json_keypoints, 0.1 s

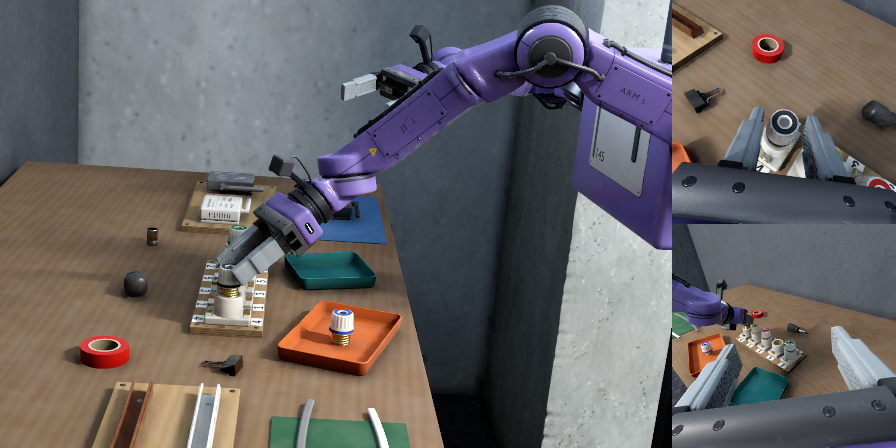R 474 -235 1064, 82 54 -16, 56 -82 13, 94. L 719 112 890, 76 26 -59, 33 -95 0, 41. Camera 864 1572 1412, -18 -94 -29, -98 17 7
{"right": {"points": [375.2, -300.4, 1083.6, 441.7, -188.6, 1056.8, 506.1, -281.6, 1071.3]}, "left": {"points": [627.6, 80.7, 961.5, 728.7, 83.4, 890.1, 708.8, 141.3, 890.3]}}

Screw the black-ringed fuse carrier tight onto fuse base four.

{"right": {"points": [375.0, -300.3, 1083.7, 441.6, -188.5, 1057.0, 505.9, -281.4, 1071.6]}, "left": {"points": [628.2, 80.7, 962.5, 728.9, 83.4, 890.5, 708.7, 141.2, 890.5]}}
